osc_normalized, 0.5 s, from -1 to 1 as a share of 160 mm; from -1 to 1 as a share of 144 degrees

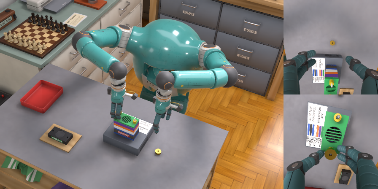R 547 -72 166, 0 0 -100, 100 9 0, 30, tips 0 -24 145, 12 23 147, -12 24 146. L 566 126 188, 1 1 -100, 99 -14 0, 71, tips 0 45 146, 12 -44 147, -12 -44 146. Base. Camera 1637 357 1366, -70 -21 -68, -32 95 3

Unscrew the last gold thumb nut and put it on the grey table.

[0.000, -0.001, -0.005, -0.001, -0.002, -0.407, 0.51, 0.000, 0.000, 0.000, 0.000, 0.000, 0.000, 0.000, 0.000, 0.000, 0.000, 0.000, 0.000, 0.000, 0.000, 0.000, -0.14, 0.000, 0.000, 0.000, 0.000, 0.000, 0.000, 0.000, 0.000, 0.000, 0.000, 0.000, 0.000]
